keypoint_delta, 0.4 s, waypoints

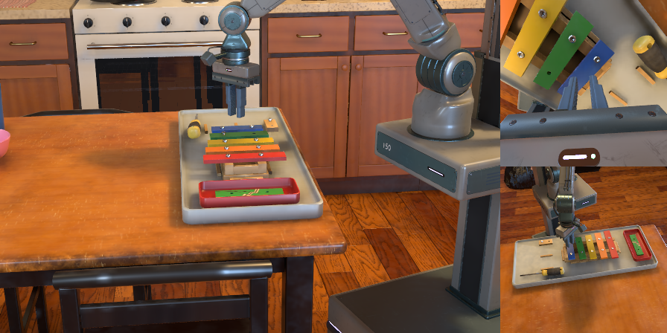R -37 521 1725, 0 100 0, -77 0 64, 18. Camera 630, 0 36 93, 100 1 0

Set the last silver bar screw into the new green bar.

R536500562507500531490500468
